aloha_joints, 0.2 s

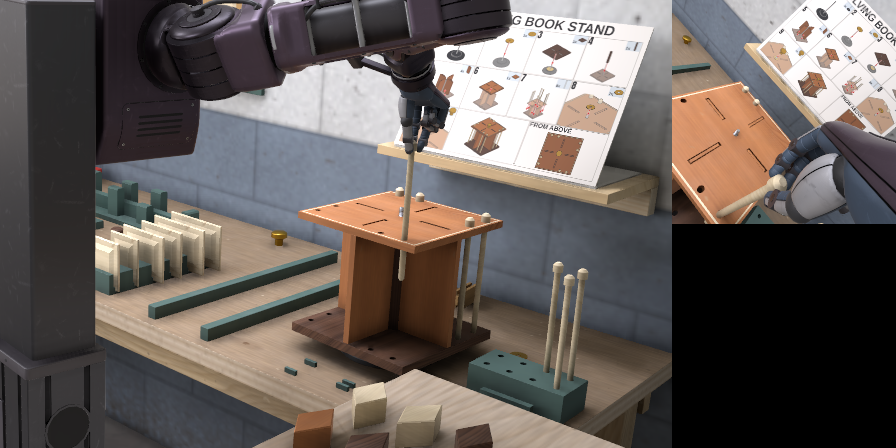R joints 118 55 -120 126 66 -54 63, 470 -137 400, -1 1 -100, 95 31 0, 8, tips 13 29 105, 21 51 105, 5 49 104, -8 36 47, -18 35 43. Torso joints 786. Base. Camera -661 -1161 696, 67 70 -27, 73 -68 6
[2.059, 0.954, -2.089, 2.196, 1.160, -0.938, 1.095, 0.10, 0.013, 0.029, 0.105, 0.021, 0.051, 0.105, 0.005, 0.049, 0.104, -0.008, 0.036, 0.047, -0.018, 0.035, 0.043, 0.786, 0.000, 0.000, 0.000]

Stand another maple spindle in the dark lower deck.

[1.927, 0.941, -2.135, 2.196, 0.951, -0.883, 1.208, 0.00, 0.014, 0.041, 0.101, 0.019, 0.046, 0.103, 0.005, 0.045, 0.103, -0.008, 0.035, 0.048, -0.018, 0.035, 0.043, 0.786, 0.000, 0.000, 0.000]
